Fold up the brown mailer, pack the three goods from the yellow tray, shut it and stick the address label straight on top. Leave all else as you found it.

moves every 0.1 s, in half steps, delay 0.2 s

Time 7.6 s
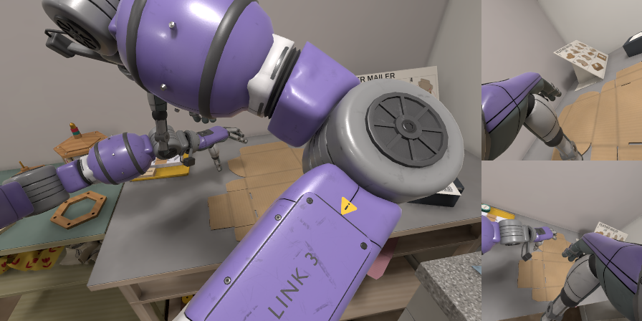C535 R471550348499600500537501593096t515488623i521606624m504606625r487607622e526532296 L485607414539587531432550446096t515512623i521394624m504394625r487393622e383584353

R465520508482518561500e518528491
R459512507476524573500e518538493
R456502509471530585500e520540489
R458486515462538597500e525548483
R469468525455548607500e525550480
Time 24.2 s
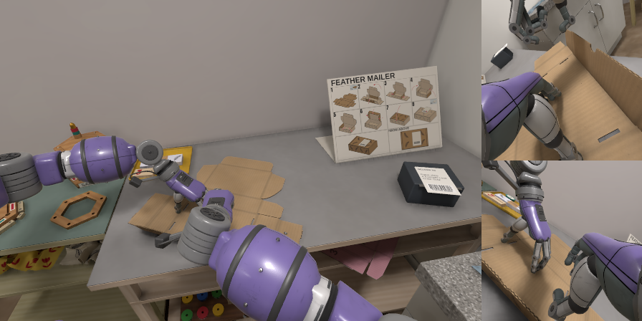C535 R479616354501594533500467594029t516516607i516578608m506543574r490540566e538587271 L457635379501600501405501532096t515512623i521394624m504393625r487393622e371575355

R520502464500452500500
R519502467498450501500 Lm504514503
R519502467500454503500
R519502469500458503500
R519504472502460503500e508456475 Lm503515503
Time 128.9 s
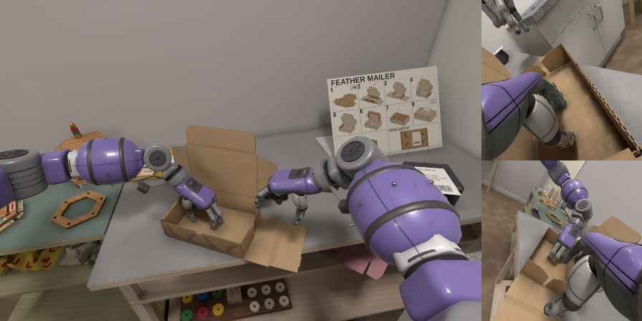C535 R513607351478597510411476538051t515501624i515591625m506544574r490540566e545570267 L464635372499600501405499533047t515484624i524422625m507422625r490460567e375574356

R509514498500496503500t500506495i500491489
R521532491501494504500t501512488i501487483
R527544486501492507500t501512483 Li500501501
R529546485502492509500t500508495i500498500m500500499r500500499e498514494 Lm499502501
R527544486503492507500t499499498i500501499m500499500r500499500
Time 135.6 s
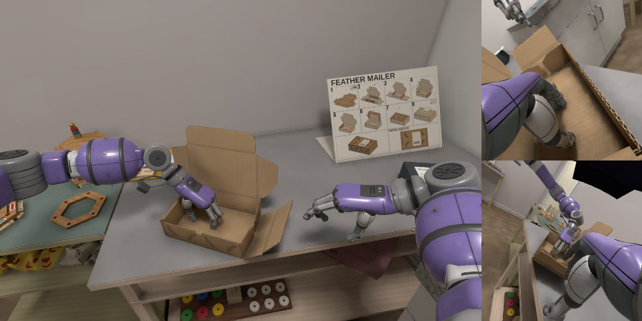C535 R541608340463592514414461532077t515496623i519601625m505574621r490540566e545571266 L464635372500600501405500532047t515484624i524422625m507422625r490460567e375574356

hold
Lt501500500m498500501
Rt500504501i500498501m500499500
R498508504t500512502i500491501m500493500
R495518504500500503500t500517501i500486501m500488500
R494526505i500489500m500488500
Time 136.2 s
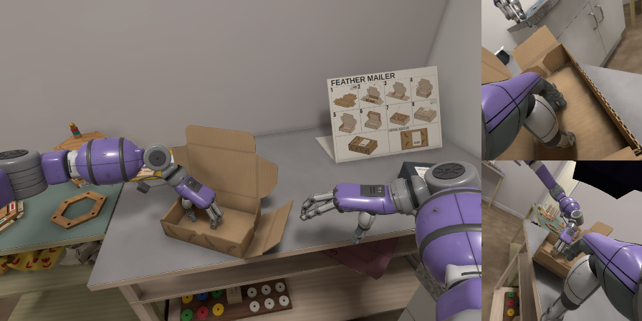C535 R541608340463592514414461533096t515489623i524605625m506606625r490540566e545571266 L464635372500600501405500532047t515484624i524422625m506422625r490460567e375574356

R492528506501500504500t500510500i500490500m500488500 Lm500500501
R492526506t499511500i500489500m500488500
R494526505501500504500i500489500m500488500 Lm500499501
R494526505i500490500m500488500
R491526505501500504500t500503500i500495500m500495500 Li501502501m500499501
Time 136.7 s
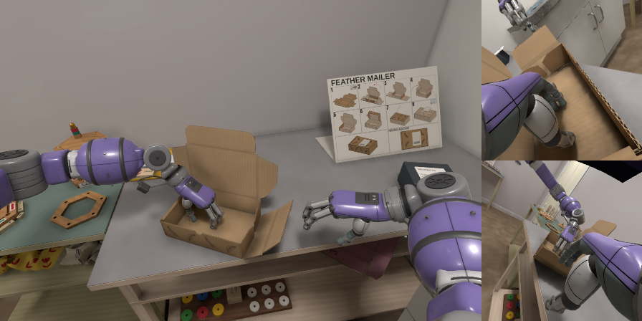C535 R539614341461591515415458532061t515510625i524585626m506587625r490540566e544574267 L464635372500600501405500532047t515484624i524422625m506422625r490460567e375574356

R491524505502500503500t500503500i500497500m500496500 Lt500499500m501499501
R492526506502500503500t500503500
R492526506501500504500t501503499i500497499m500497499 Li500502500
R489524506t501500500i500499500m500499500e496504501 Lt500501500
R487520506500500503500t500501500
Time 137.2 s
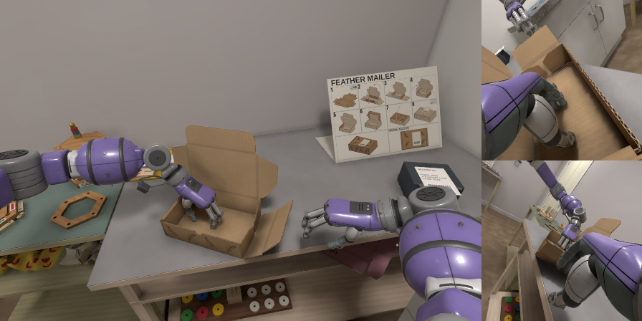C535 R536620341458589516416455532044t515517625i524576626m506576625r490540566e543577268 L464635372500600501405500532047t515484624i524422626m506422625r490460567e375574356

R482514509i500501500
R478510510
R476502512 Li499502500
R478498510
R476498512
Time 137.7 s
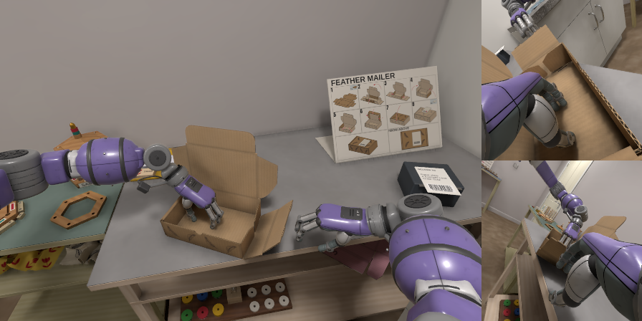C535 R532624343456588516417453531041t515519624i524575625m506575625r490540566e542579269 L464635372500600501405500532047t515484624i524422625m506422625r490460567e375574356

R479494512501500502500
R479488512502500503500
R479482512502502506500
R478482510 Li499502501
R472484512502500506500
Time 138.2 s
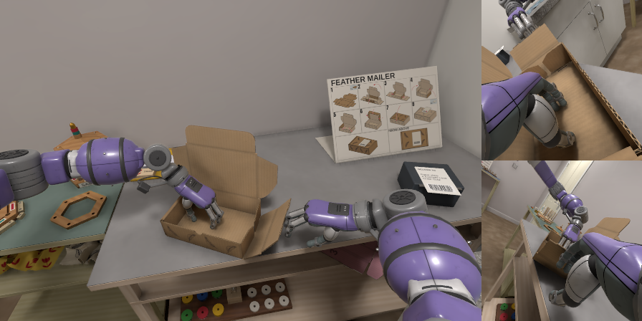C535 R526622345456588517418452531041t515519624i524575625m506575625r490540566e542579267 L464635372500600501405500532047t515484624i524422625m506422625r490460567e375574356

R463486517503498507500
R453490522503500510500 Lm501498501
R451492522503500510500e497506505
R449500520503500510500m500501500e497508505
R451506522503500507500 Le506498501
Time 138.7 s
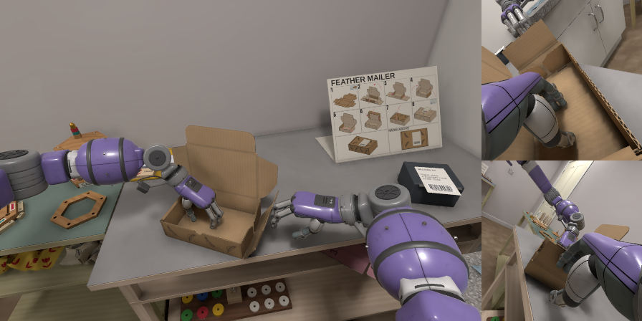C535 R518618349451585519421447530041t515519624i524575625m506575625r490540566e542580267 L464635372500600500405500532047t515484624i524422626m506422625r490460567e375574356

R451514522
R451516522500500500500 Lt500499500
R453514522495500491500
R453510522493500482500
R457510519489500473500 Li499503500m500499500
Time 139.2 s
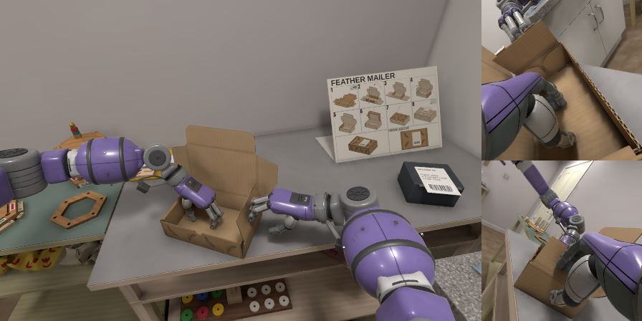C535 R504619354446582521424442529041t515519624i524575625m506575625r490540566e540583269 L464635372500600500405500532047t515484624i524422626m507422625r490460567e375573356

R458512518488500469500i500504501
R468518515485500466500i500504501
R479524512487500464500i500501500m500503501e500468528 Lm500498501
R486524508487500464500 Lt500501500
R491522507487500464500i500499500m500502501 Li500503500
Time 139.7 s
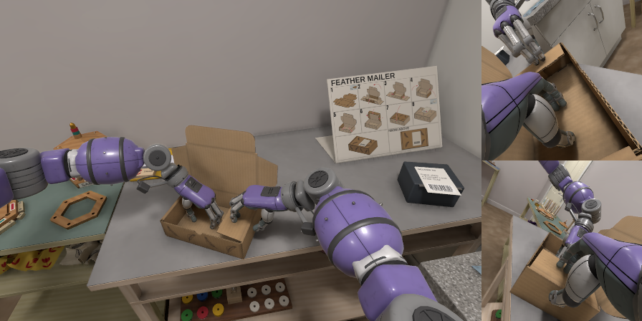C535 R495622357466593513413464533041t515519624i524576626m506574625r490540566e540579274 L464635372500600500405500532047t515484624i523422625m506422625r490460567e375573356

R492520506485500466500
R494522505485500466500
R497516502490500475500
Rm500499500
hold
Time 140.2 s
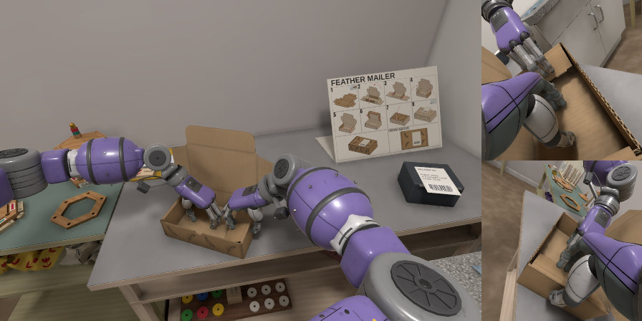C535 R493627358496600501407496535042t515519624i523575625m506577625r490540566e538572282 L464635372500600500405500532047t515484624i523422625m506422625r490460567e375573356

Rm500498500
Rt500501500m500499500
R501506502498500494500t500505500
R501510502493500485500 Lt500501500i501503500
R501512502491500479500t500504500
